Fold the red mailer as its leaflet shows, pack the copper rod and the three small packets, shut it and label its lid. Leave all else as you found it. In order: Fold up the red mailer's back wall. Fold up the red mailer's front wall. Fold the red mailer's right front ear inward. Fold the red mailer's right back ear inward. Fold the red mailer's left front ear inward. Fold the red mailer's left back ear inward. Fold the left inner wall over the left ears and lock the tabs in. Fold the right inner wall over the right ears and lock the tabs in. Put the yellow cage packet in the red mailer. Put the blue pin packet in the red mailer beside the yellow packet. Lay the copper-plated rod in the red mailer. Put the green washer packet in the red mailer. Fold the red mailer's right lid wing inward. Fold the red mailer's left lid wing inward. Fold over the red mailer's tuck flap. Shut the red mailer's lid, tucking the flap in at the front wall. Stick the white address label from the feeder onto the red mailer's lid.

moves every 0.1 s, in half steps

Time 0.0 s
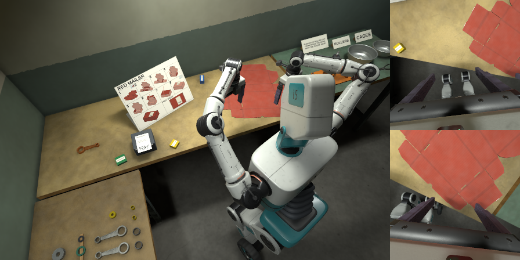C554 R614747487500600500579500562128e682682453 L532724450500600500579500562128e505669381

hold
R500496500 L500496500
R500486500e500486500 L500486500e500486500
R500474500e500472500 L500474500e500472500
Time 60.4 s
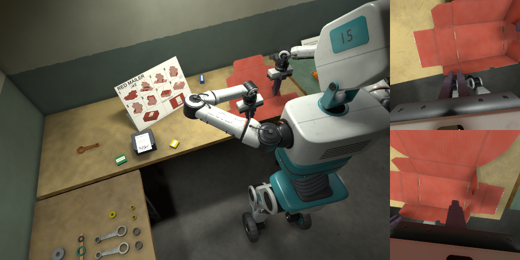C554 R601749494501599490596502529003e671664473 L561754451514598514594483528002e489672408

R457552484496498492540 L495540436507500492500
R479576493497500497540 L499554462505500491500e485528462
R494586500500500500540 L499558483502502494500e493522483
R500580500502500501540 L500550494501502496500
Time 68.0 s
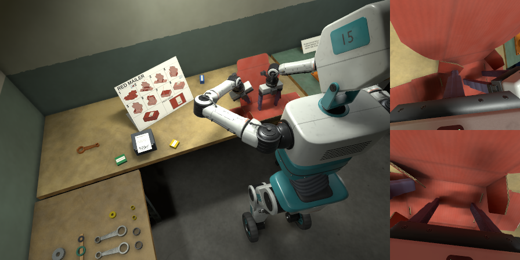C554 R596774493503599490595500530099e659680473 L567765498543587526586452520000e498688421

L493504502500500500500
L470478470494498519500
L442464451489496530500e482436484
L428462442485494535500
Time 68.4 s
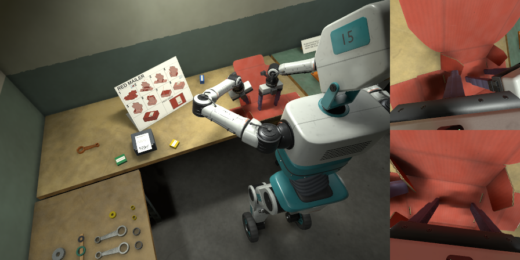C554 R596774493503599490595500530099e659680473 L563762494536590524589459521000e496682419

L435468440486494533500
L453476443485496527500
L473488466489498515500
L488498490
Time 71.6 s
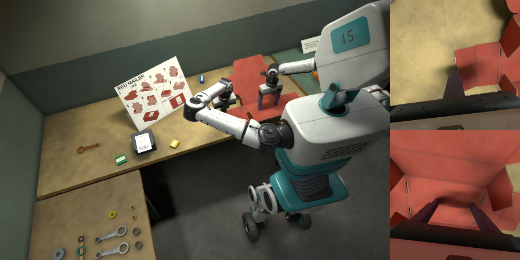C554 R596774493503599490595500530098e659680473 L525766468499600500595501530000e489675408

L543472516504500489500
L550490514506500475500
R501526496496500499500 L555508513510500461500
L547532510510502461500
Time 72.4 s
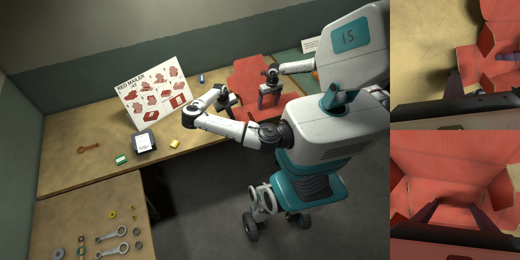C554 R597774494503599490595500530099e659680473 L539769472531595510590467528000e486681401

R500526494 L515486507510500509500
L522470509514500515500
L528460511516500515500
L534460513518500516500
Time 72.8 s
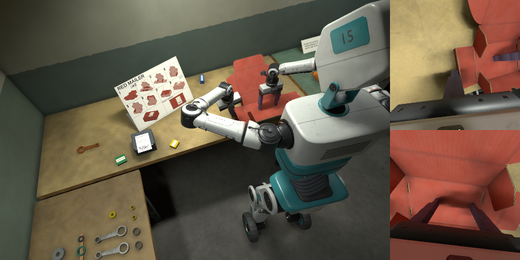C554 R597774494503599490595500530098e659680473 L541764472521596517593475527000e486678401

L537464516520500517500e509474518
L534468513518498516500
L536472513516498515500
L538478514514498517500
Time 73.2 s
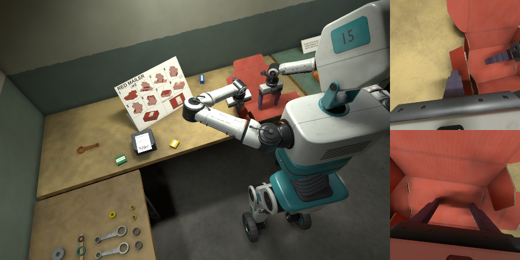C554 R597774494503599490595500530098e659680473 L548756475508595530595484525000e488673406

L538482514514496517500
L538486514514496515500
L534490513513496512500
L520496508
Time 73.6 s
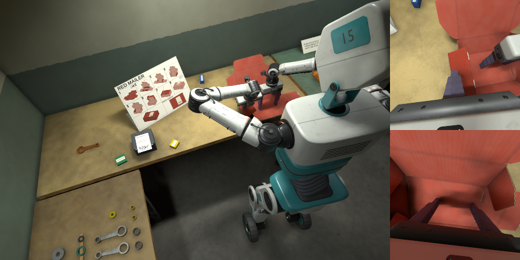C554 R597774494503599490595500530098e659680473 L555753477497592540596492527000e495671416

L507500504501500503500
hold
hold
L477500493499500497500
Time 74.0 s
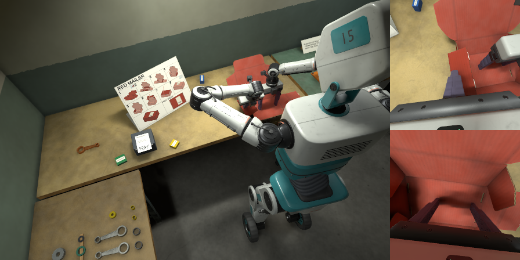C554 R597774494503599490595500530098e659680473 L557752477495591542596493527000e496671418

L454496486499500496500
L435494480498502493500
R500524494 L427492477496502492500
R502504494 L437484480495502490500
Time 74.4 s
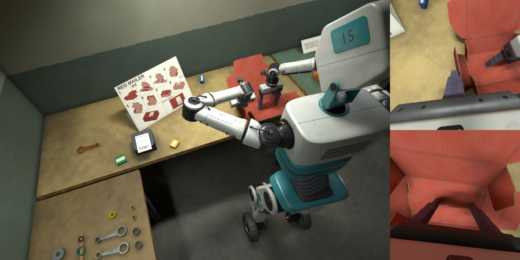C554 R597774494503599490595500530098e659680473 L545750473499591540596489526000e487672402

R503480497 L457476483491502489500
R506446502 L496460486488502486500e494482473
R509422505500504500500 L534448492484502483500
R515428507504518499500 L561462506480504483500
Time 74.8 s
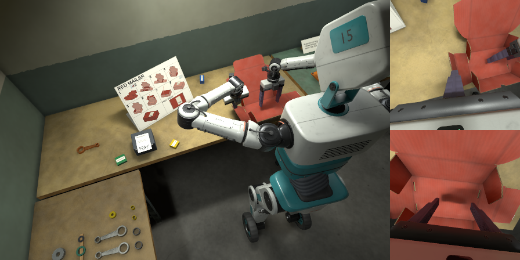C554 R598764494503599489596500529100e661674473 L543742470511594532595481526000e484669394

R516442509506532500500 L571484520480504483500
R520450510508544500500 L575504529480502483500
R522454509508552500500 L573518533481500486500
R524460512509554499500e528456492 L568534531484500491500e545504577
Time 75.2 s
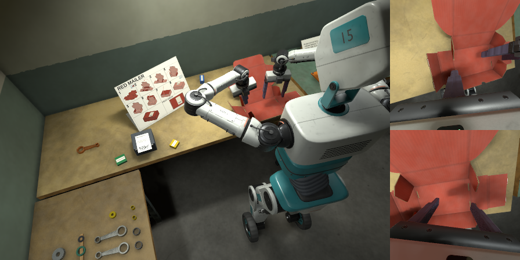C554 R602752496500600495600499498100e669664473 L559742475522596517593474527000e492668411

R523464513509554499500 L561546532485500493500e546508569
R521474513507554498500 L550558528489500496500
R522488515503556499528 L542566521492500500500
R522498517499556497500 L533572514497500503500
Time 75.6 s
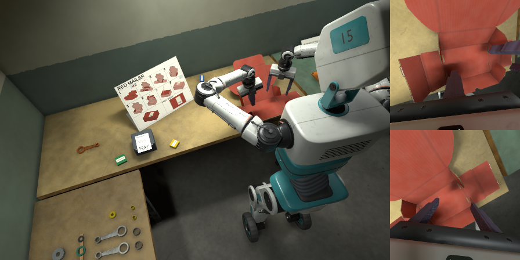C554 R607746499500600499591499458100e673658471 L571753481525597508592474530000e502672425

R521502519497556497500 L524574510498500506500
R521504519497556497500 L520574508498500506500
R521504519499556497500 L519568508501500504500
R522504517499554497500e503494499 L511554504501500504500
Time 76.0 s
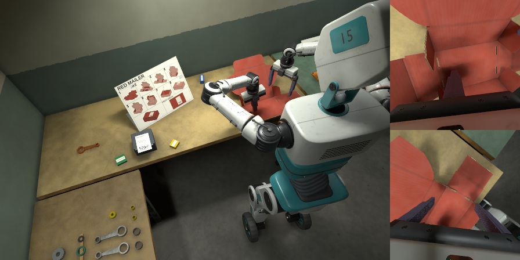C554 R612747503502600497565496424128e674658472 L576769483521598506593478530000e509679432

R520504517499552497500e501492498 L504538499
R517508514497546497500 L502528501
R513514512493536496500 L500520500
R508524509489522495500 L499520497
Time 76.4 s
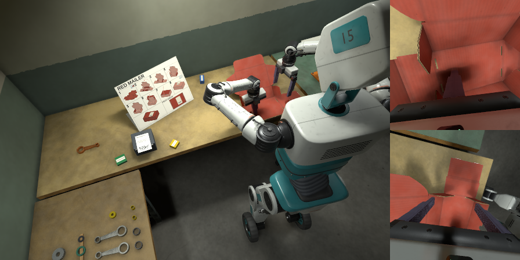C554 R616748506503600493535493406128e674658472 L576774484520598507593479530000e510681433

R503532505485508495500 L499520497
R499530502487500496500
R498522499489500496500
R502516486
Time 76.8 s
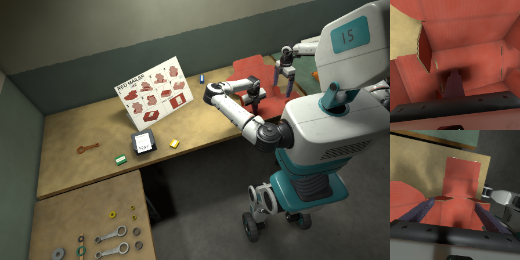C554 R616752507505599484530484406128e669665473 L576774484520598507593479530000e510681433

R509516469
R515516459
R514518456
R513520458489498496500
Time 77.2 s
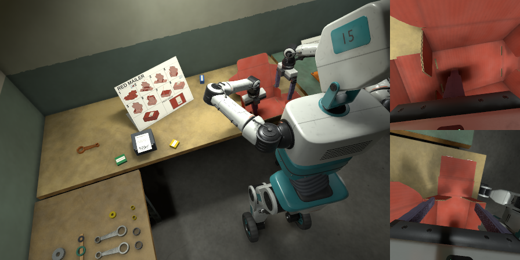C554 R617752501504599486530486406127e674661472 L576774484520598507593479530000e510681433

R514522462
R510526474496498499500
R505530489506498502500
R503530497510498503500
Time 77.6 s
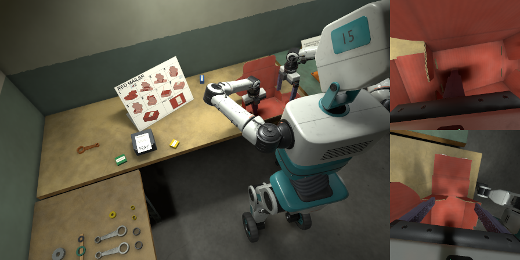C554 R619754496504599490530489405126e678659472 L576774484520598507593479530000e510681433

R501530498510498503500
R503526499503498503500
R503522499
L499520497
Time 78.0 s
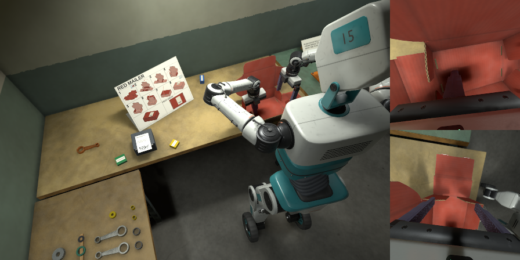C554 R619755496501600497531497405126e681657471 L576774484520598507593479530000e510681433

hold
hold
R499524502492496498500
R498526506490494497489
R500528506
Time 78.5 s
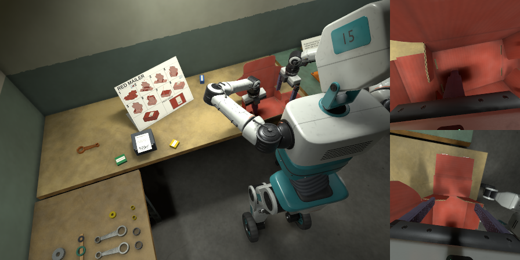C554 R618755497501600497532497405126e680657471 L577774484520598508593479530000e510681433

R501530504490498497477
R501530503
R503534503490498497465
R501532504496498499500
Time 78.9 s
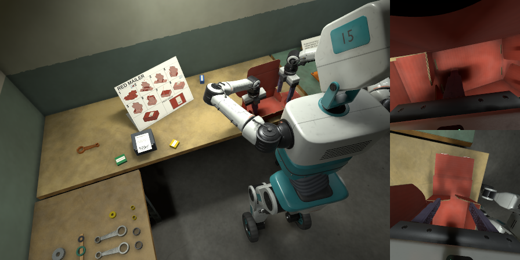C554 R618756498502600494533494406091e678659472 L577774484520598508593479530000e510681433

R500530500501500503488e496502501 L495516494
R500530500503500503500e500500500 L494494492499500502500
R501528498504498501489e504506501 L488464490501498503500
R503528499504498501500e503510503 L486430491504498501500
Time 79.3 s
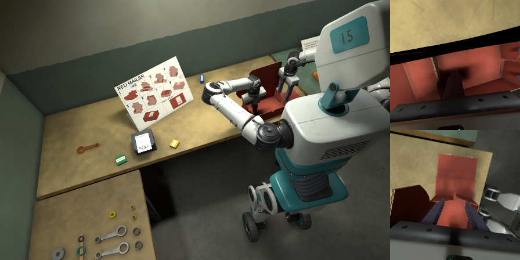C554 R617757499501600498533497406065e678658472 L576771483519598508593479531000e509679432

R503524497501500503488 L484408491508498502500
L477410487509498505500e471442466
R504522493 L467418479513498506500
L451434470516500509500
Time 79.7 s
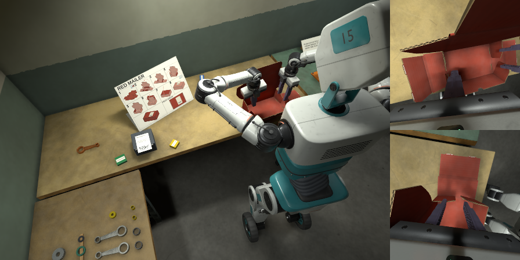C554 R617758500499600501533501405053e679658471 L569749478515597519593480530000e502667424

L433448465521500515500
L421466463520498517500
L415480463517498514500
L410494468515498513500e454506412
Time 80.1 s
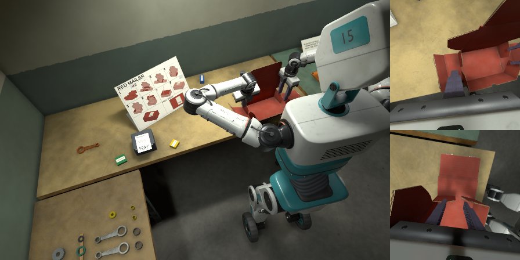C554 R617758500499600501533501405053e679658471 L554742471506595532595485529000e490664407

L406504471514498515500
L415522478513498512500
L428540488512498510500
L460550502510498507500
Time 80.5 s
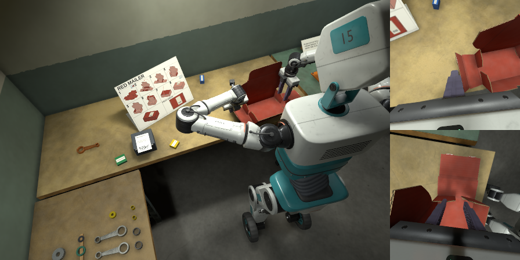C554 R617758500499600501533501405053e679658471 L534748466496590543595490529000e483670389

L491554514
L511548518501500503500
L517538518
L513522512
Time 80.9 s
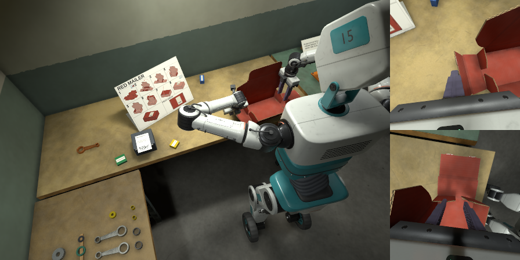C554 R617758500499600501533501405053e679658471 L536756469495589544595491529000e484673394

hold
hold
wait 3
L500500500
hold
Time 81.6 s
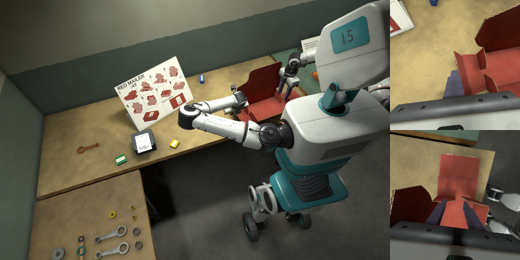C554 R617758500499600501532501405053e679658471 L537757469495589544595491529000e484673395

hold
hold
R505518491485498493505
R507512490476498490520
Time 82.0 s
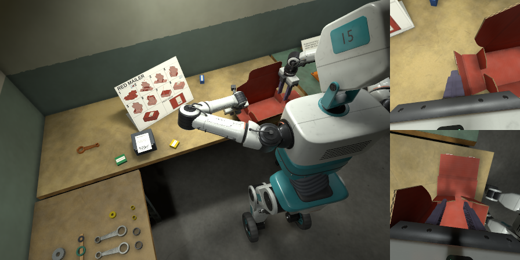C554 R617758500500600499533499406054e678658472 L537757469495589544595491529000e484673395

R509510484474498490500
R509508478475498492534
R510508476479500493500
R510512480485500495521
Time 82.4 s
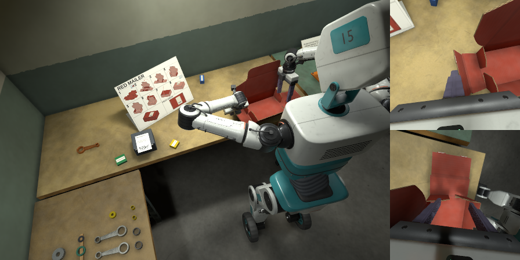C554 R618756497505599486533485407088e676662473 L537757469495589544595491529000e484673395

R511514478489496495500
R514514481491490495500
R515516484491482495500
R515516492490478497500
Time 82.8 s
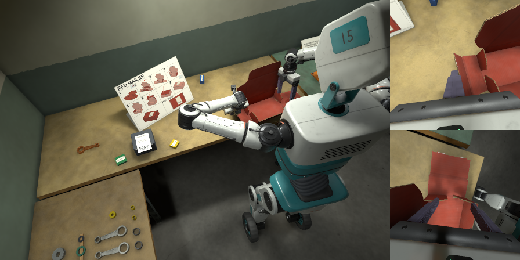C554 R620755495507599485539483409101e676661472 L537757469495589544595491529000e484673395

R511516493490484497500
hold
hold
R507520492498494499500
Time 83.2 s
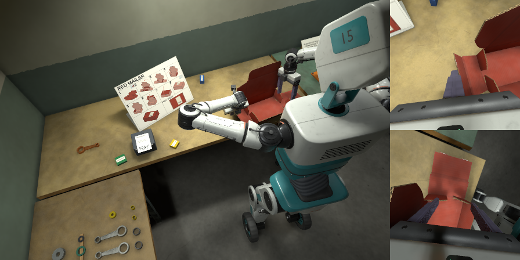C554 R621755495508599485544483412101e677661473 L537757469495589544595491529000e484673395

R507522492505492504500
R507524492509494505500
R504526493509496505490
R501526496505498504500
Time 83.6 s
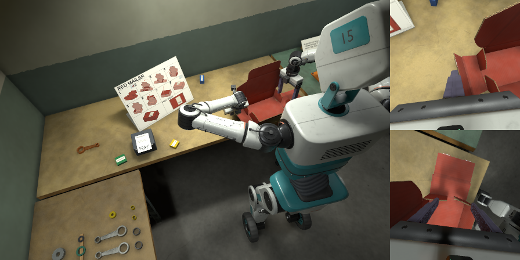C554 R621756495504600494547492412102e681659472 L537757469495589544595491529000e484673395

R497528501503500503479e497504501
R494530506503502503500
R494530506505502504493
R495532509505502504500
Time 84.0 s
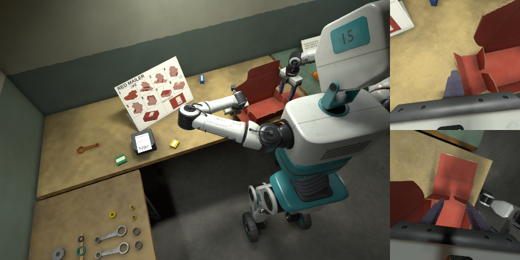C554 R620757497503600496547496412069e680658472 L537757469495589545595491529000e484673395

R496530507505502504494
R496530507505502504500
R496528507503502503497
R496528507501502503500
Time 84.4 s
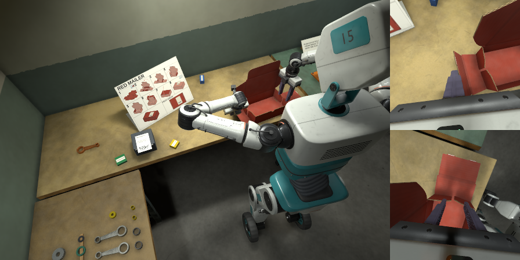C554 R619757498500600500545500411056e681658471 L537757469495589545595491529000e484673395

R498526506
R499526502500502500500
hold
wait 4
L499504504
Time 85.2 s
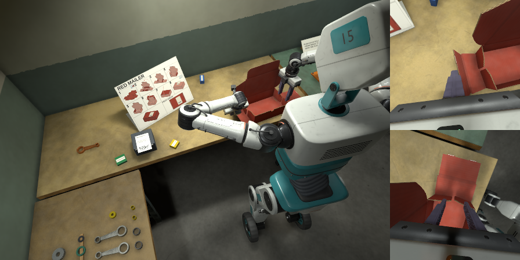C554 R618757499500600501545501411056e680658471 L537757469495589545595491529000e484673395

hold
hold
hold
L513496506499496502500
L525490508498494506500e517482545
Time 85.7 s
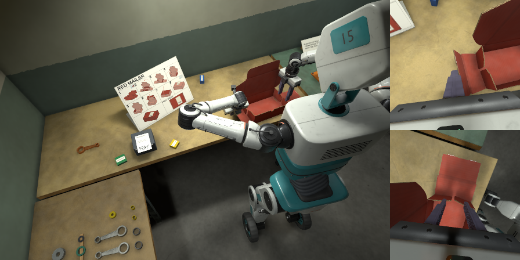C554 R618757499500600501545501411056e680658471 L538756469494589545595491530000e484673397

L532486510495492509500e527476563
L536484511495492509500e534478567
L538484512498492508500e539480564
L538486512498492508510
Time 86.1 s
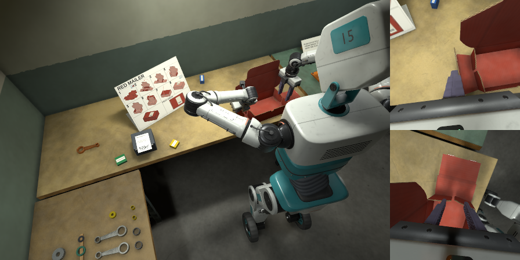C554 R618757499500600501545501411056e680658471 L545753471486590542593498536000e491668411

L540486514501496504507
R502526501497500501500 L545490518504500501522
L548494519504502499500
L544496520504502499540
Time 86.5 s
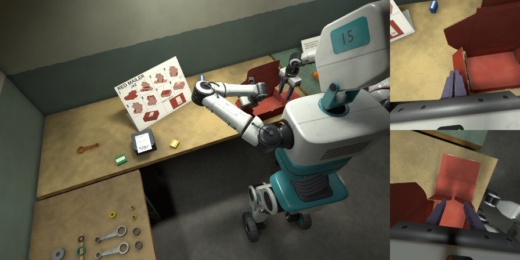C554 R618757499500600501545501411056e681658471 L553750473482589542592501538004e500666421

L542502519503502499540
L540508519504502501540
L535512517509502505520
L529514513513500504500
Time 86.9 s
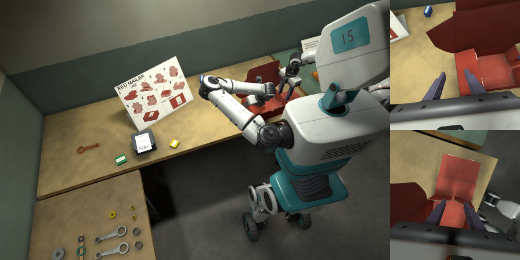C554 R618757499500600501545501411056e681658471 L563750477480586547593501537059e507667429

L522526511511500504500
L514538509508502502500
L503546505504502501500
L494548500502500501500
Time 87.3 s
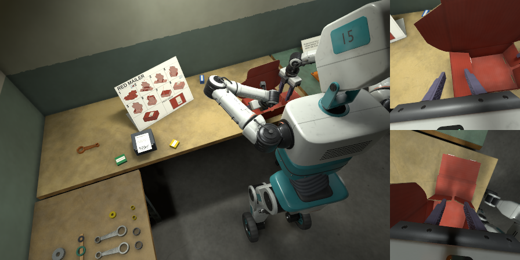C554 R618757499500600501545501411056e681658472 L566756478479582553593500537060e512672434

L486544498
L483536495498500499486
L482538490
L486544490
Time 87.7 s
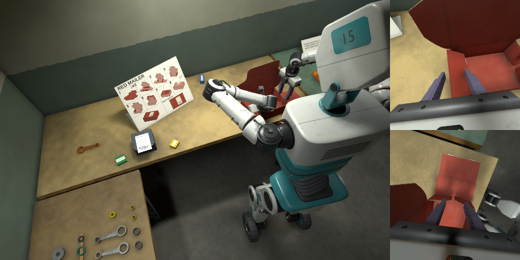C554 R618757499499600501544501410056e681658472 L565761478481581556593496536061e510676433

R504526499 L489548488492498506500
L499528496e515508511
L500528492e508512507
L500526494e505514506
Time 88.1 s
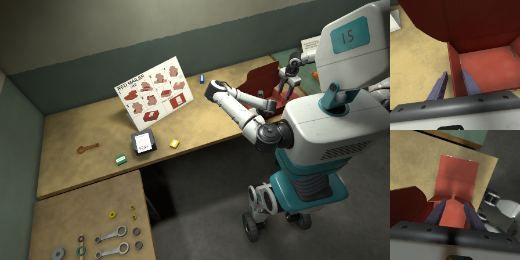C554 R618757499499600500544500410057e681659472 L565769476479581554593499537046e512679435

L499518497
L498508499
hold
L496504499497500501460
L496504501497500501460
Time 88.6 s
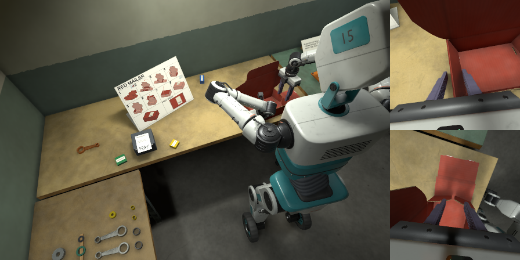C554 R618757499499600500544500410057e681658472 L565771475479582554593500537046e513680435

L497504501498500499460
hold
L494502500499498502474
hold
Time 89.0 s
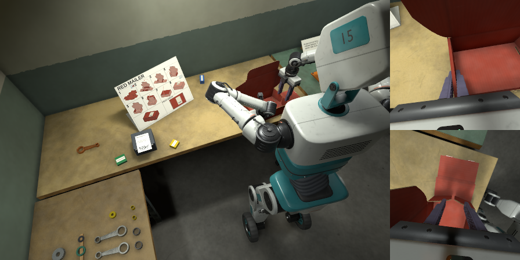C554 R618757499500600500544500410057e681658472 L564771475477582553592501539009e513681436

hold
hold
hold
hold
hold
